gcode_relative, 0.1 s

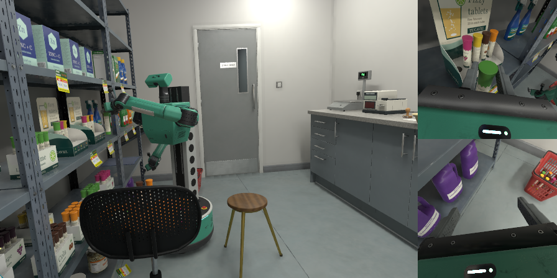R -68 -346 533, -43 -70 -57, -90 32 29, 110. L 536 -31 1097, -11 -96 -27, -99 11 0, 33. Base. Camera 1530 1391 1170, -81 -56 -17, -56 83 -5

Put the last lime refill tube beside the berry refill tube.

T2 G91 G1 X-1.5 Y-7.0 Z-0.7 A-0.4 B0.0 C-0.8 S28.1
